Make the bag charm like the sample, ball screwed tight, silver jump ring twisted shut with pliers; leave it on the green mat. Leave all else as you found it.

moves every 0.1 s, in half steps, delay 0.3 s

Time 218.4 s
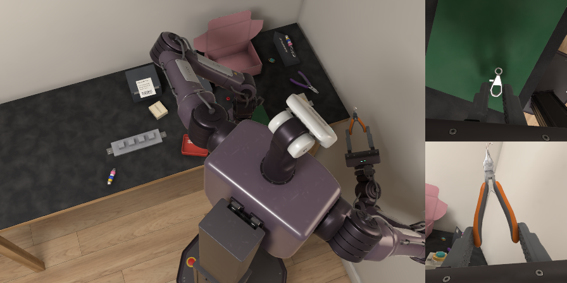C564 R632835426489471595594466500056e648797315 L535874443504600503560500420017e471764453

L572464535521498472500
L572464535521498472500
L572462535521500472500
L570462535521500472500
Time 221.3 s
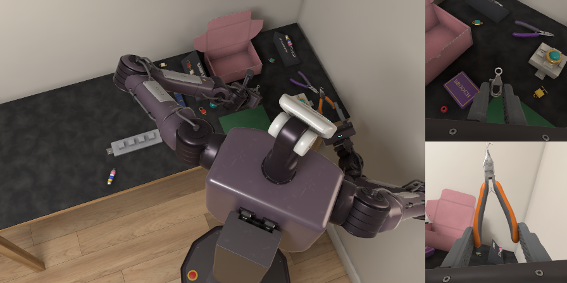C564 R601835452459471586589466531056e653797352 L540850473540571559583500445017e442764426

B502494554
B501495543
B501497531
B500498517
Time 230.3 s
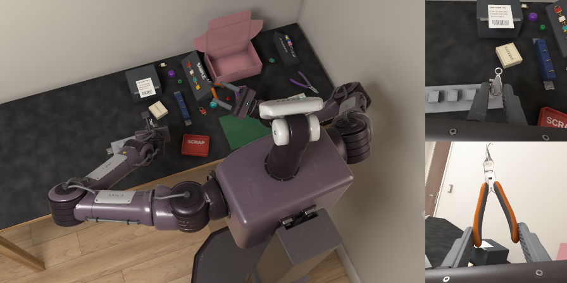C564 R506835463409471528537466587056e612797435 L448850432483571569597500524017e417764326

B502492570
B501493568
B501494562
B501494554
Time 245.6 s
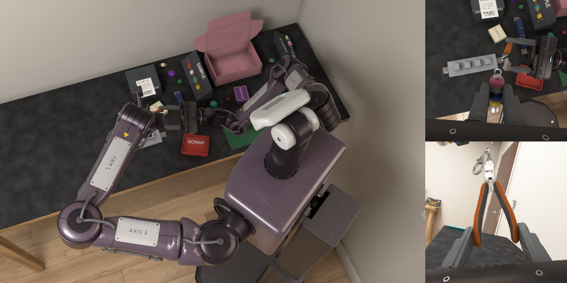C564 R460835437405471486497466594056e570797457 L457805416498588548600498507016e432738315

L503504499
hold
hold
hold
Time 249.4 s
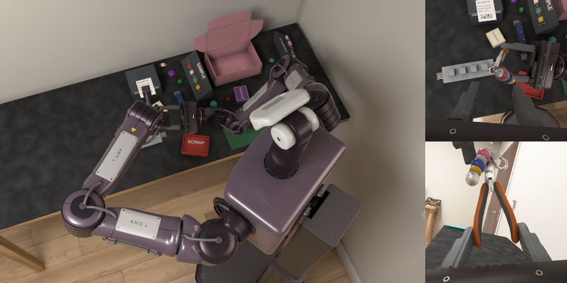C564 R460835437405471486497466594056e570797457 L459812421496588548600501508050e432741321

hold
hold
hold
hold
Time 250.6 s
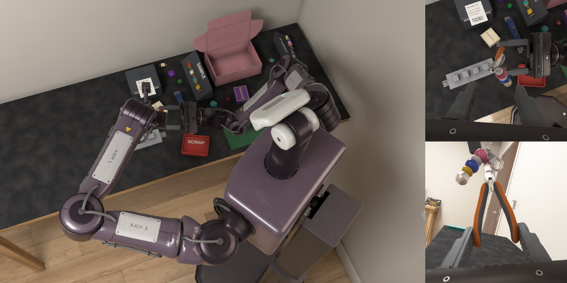C564 R460835437405471486497466594056e570797457 L457806420503589546598505483050e432738318

L497490503499534506500
L496490505500534504500
L498490506502534505500
L498490506502532505500
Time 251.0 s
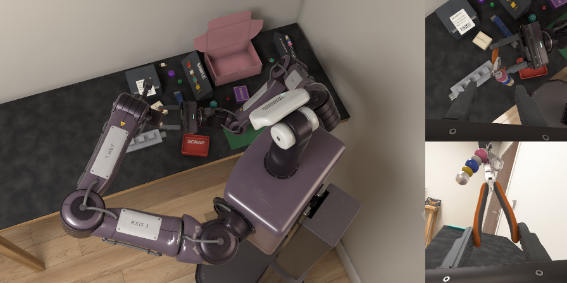C564 R460835437405471486497466594056e570797457 L456805422510590543591510460050e433735319

L496490505502532505500
L496492505502530505500
L500502504501524503500
L505510504501518503500
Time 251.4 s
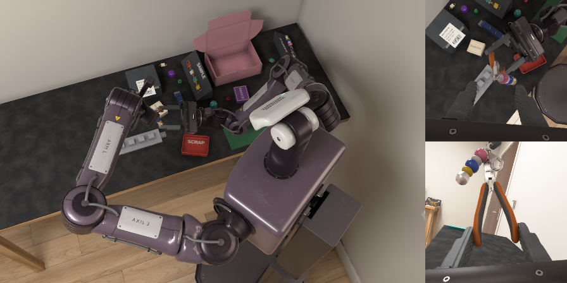C564 R460835437405471486497466594056e570797457 L455803424518590540575514436050e434733322

L504508502502510501500
hold
L502498496500500500500
hold
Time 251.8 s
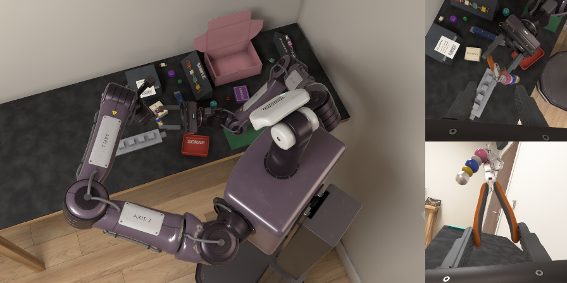C564 R460835437405471486497466594056e570797457 L455804425522590538563516424050e435733324

hold
L502504501500500500494
L503508503498502499500
L503510503
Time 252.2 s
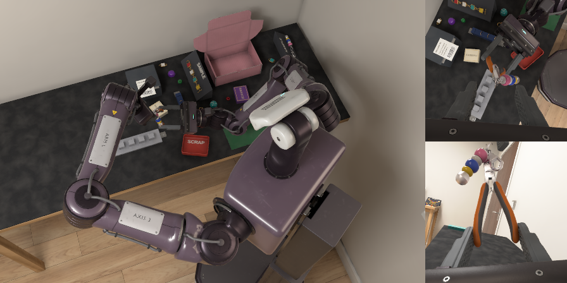C564 R460835437405471486497466594056e570797457 L455804425523590538562516423050e435733324

L504510502
hold
L502500496500500500494
hold
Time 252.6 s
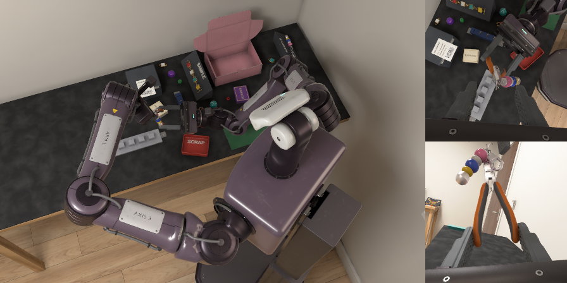C564 R460835437405471486497466594056e570797457 L455806427523590536562515423046e435734326

L501498498500500500494
hold
L501498498500500500494
hold
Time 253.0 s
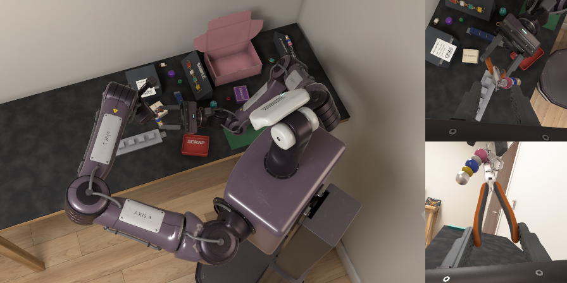C564 R460835437405471486497466594056e570797457 L455806427523590536562515423033e435734326

L502498496502500501494
hold
L502500496500500500495
L502500496500500500479
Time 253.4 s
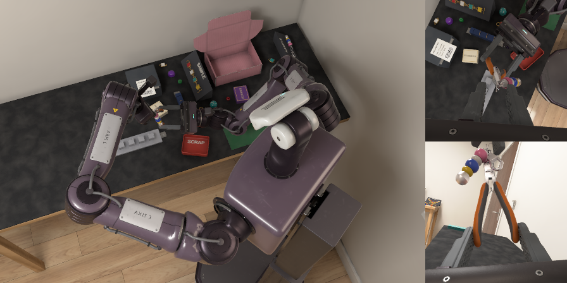C564 R460835437405471486497466594056e570797457 L455806427523590536562515423021e435734326

hold
hold
hold
hold
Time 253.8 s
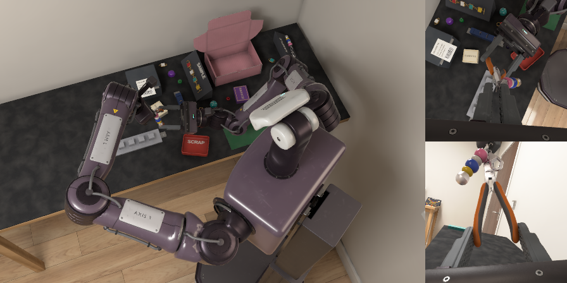C564 R460835437405471486497466594056e570797457 L455807427523590537562516423002e435734326

hold
R502498496498496499500 L502498496502510505500
R502498496497490497500 L502498496505522509500
R503498497498488495500 L502498496507526509500
R502498496497490497500 L502498496506524511500
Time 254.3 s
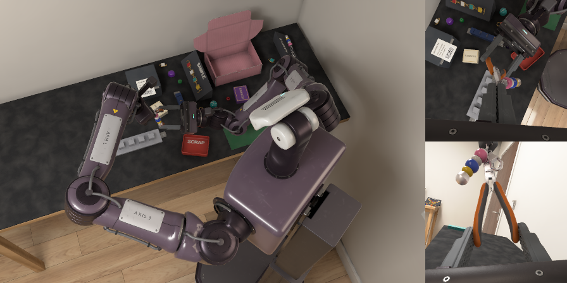C564 R460835437405471486496467594056e570796457 L455807427523590537561516422001e435734326

R502498496497490497500 L502498496506524511500
R502498496497488497500 L502498496507526509500
R502498496498488495500 L500498496507526509500
R502498496498488495500 L500498496506526511500
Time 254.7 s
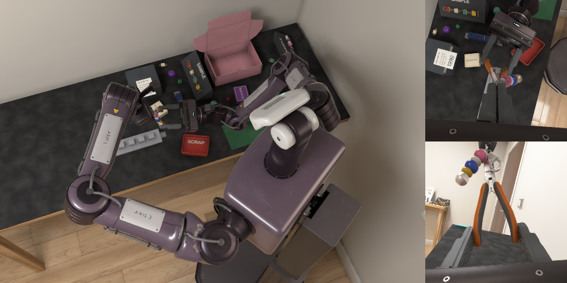C564 R460835437406474480488469594056e571794459 L456807427523590536544524413001e436732326

R502498496497488497500 L502498496506526511500
R502498496497488497500 L502498496507522509500
R502498496 L502498496504514506500
hold
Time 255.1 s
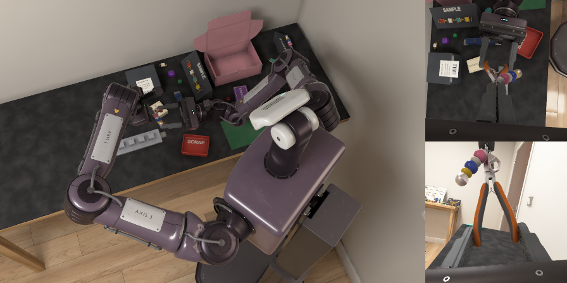C564 R460835437407477472479472594056e571792460 L456807426523590536523531408001e436731326

hold
hold
hold
hold
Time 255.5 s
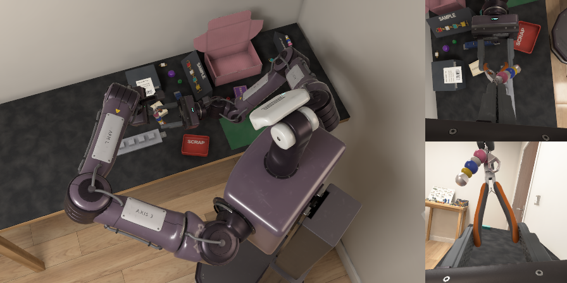C564 R460835437408478469475473593056e571791460 L456807426523590536515534407001e436730326

R500496496
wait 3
L502500496502506501500
L502500496503510503500
L501500498503508503500
hold
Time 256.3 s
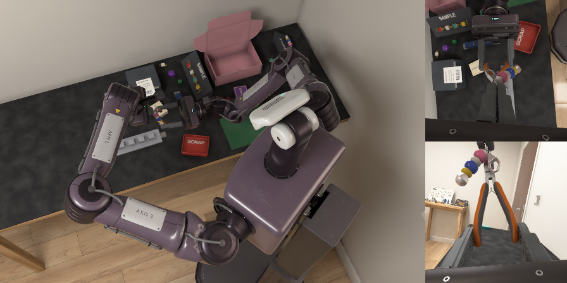C564 R460835437408477469475473593056e571791460 L456807426523590536514534407001e436730326

hold
R501498494502498501500 L502500496500502500513
hold
hold
hold
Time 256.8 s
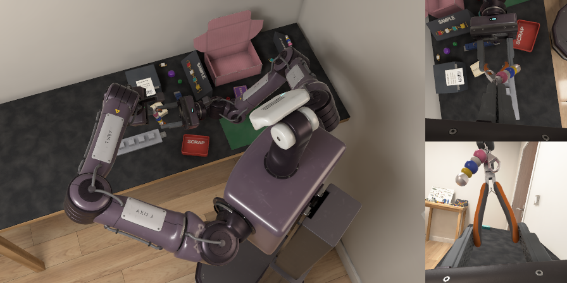C564 R460835437408478469475473593056e571791460 L456807426523590537510535407001e436730326

hold
hold
L495476487
L487458475500496500500
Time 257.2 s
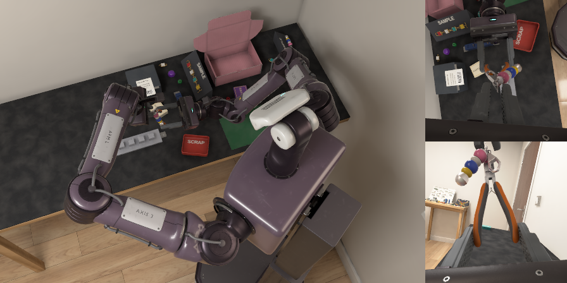C564 R460835436408478468474472593056e571791460 L456807426524590536509535407014e436730326

R502496496 L482476471501484498500
L479506467499472497500
L477522468500466496500
L476528470500464496500e490514467
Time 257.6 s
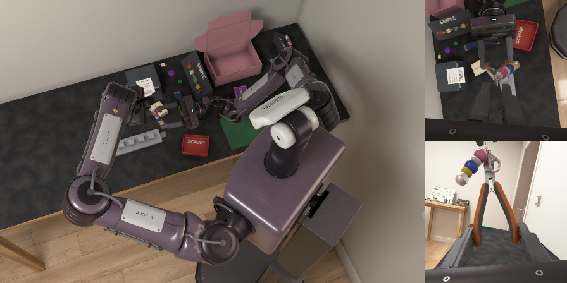C564 R460835437408478468474472593056e571791460 L454802423523590537512535407014e436728320

L477530468500464496500e490518467
L477528468501464498500e491520470
L477530468499462497500
L477528468500464496500
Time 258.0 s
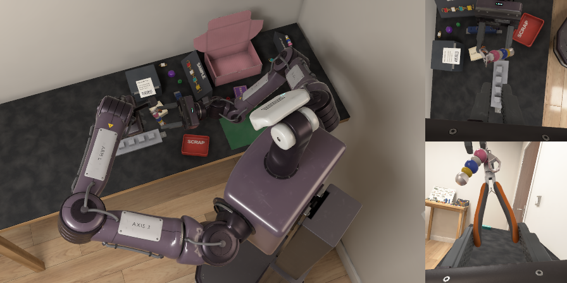C564 R460835437408478468474472593056e571791460 L449806418516590541533534412014e434731314

L477530468502464494500
L477530468504464495500
R501498498 L477528468504466495500
L477526468507466494500
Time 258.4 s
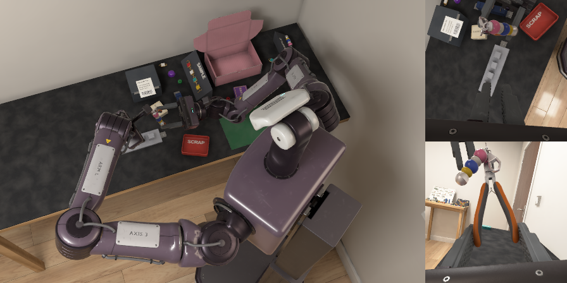C564 R460835436408478468474472593056e571791460 L443813411506589544558533425014e432735307

L477528468509464493500
L477528468508464492500
L477528468508466492500
L478528471509466493500
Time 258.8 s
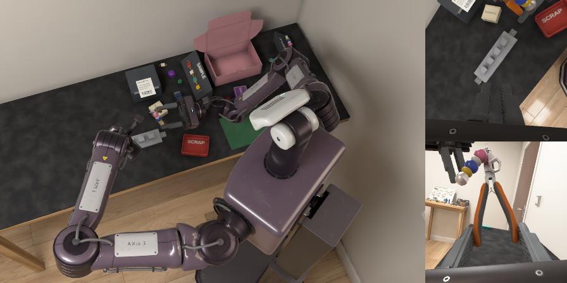C564 R460835437408478468474472593056e571791460 L437820403496587549579532448014e431742296

L477530468508466492500
L477528468507466494500
L477526468509464495500
L477528468509464493500e505516478
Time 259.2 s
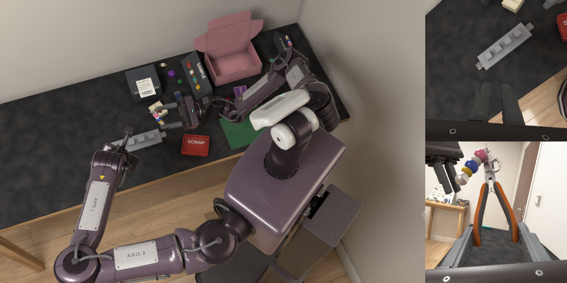C564 R459835436408478468474472593056e571791460 L431827397488584553592530474014e432748288

L477528468509466493500e508512477
L476526470512468492500
L477528468515468491500
L477528468515468491500
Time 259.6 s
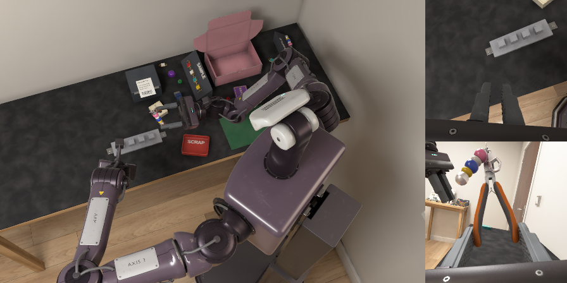C564 R459835436408478468474472593056e571791460 L426834390477582553597525502014e434752281

L479526469517468492500
L479526469516468494500
L478528471516470494500
L477526473517472492500
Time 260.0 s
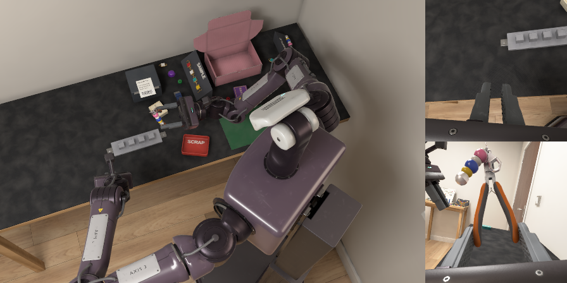C564 R459835436408478468474472593056e571791460 L421839384471578555595518525014e437755275

L481522472514474493500
L486518477511476494500
L489516480509480495500
L491512485508486497500
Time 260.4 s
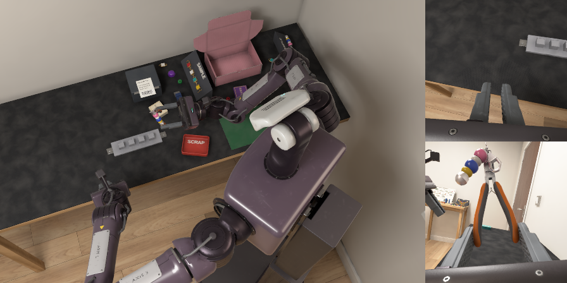C564 R459835436408478468474472593056e571791460 L415846377462573556587508549014e440759269

L495506491
L500500496502498501500
hold
L502498501500500500500
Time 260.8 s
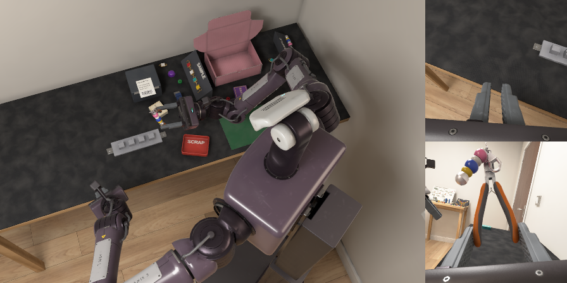C564 R459835436408478468474472593056e571791460 L412850373456571555578500562014e441761267

hold
L502498501500500500540
R508498501496500500500 L503498499500500500540
R514500502490498498500 L503498499500500500540
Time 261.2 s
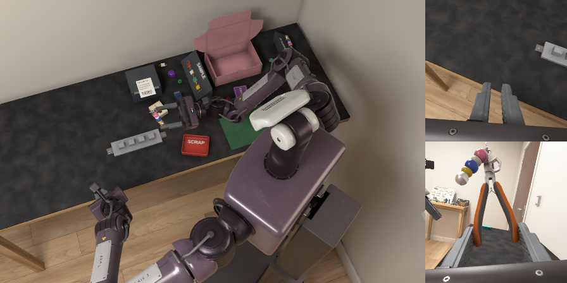C564 R459835436408478468474472593056e571791460 L412850373456570555578500562014e441761267

R520500504486496498500 L503498499500500500540
R525500509484494497500 L503496499500500500534
R530504511480492496500
R536504511474490495500
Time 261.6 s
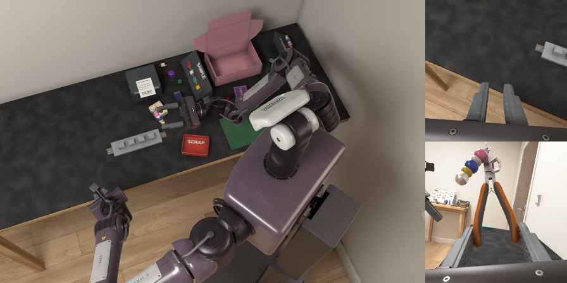C564 R461835437408477468474476593056e572791460 L412850373456571555578500562026e441761267

R541504511471490496500 L503500499
R543506512470490494500
R542504514470490494500
R540504513469490495500
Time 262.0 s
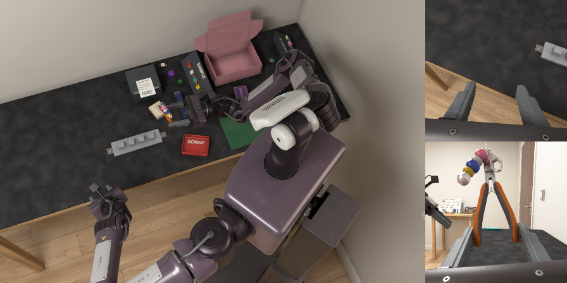C564 R468836439409474466466495594056e577793459 L412850373456571555578500562060e441761267

R542504514469490495500
R543506512470490494500
R540506513472490490500
R538506512474488484500
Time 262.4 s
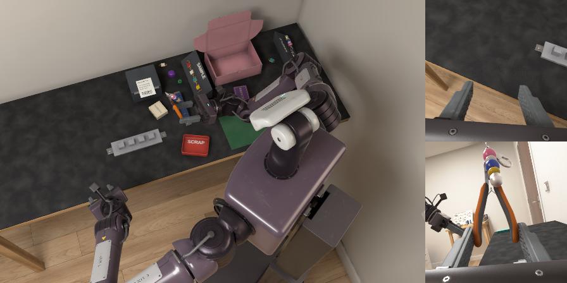C564 R476838442411471466460516590056e581795458 L412850373456571555578500562060e441761267

R541508511477488482500
R541508511480488480500
R541508511479488478500
R541508511479488478500
